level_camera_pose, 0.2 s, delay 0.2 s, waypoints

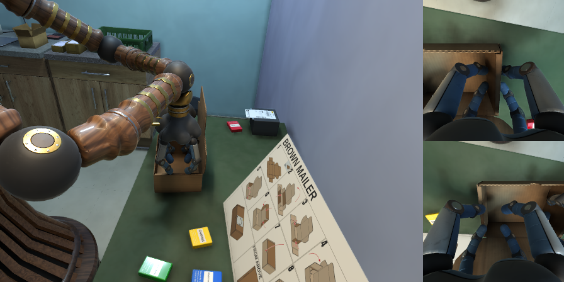R -67 560 704, 1 100 -2, 64 1 77, 56, tips 0 -38 178, 37 0 179, 0 38 179, -38 1 179. L -88 616 891, 0 100 -1, -77 1 63, 40, tips 0 30 179, 30 0 179, 0 -30 179, -30 0 179. Base. Camera 1453, 4 55 83, 100 -6 0
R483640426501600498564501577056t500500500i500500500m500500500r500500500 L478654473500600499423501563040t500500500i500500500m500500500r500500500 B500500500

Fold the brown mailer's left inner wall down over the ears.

R483642426500600500563500577059t500497502r495500503 L478655474500600499423501563000t500476487i466501480m499534480r534499481
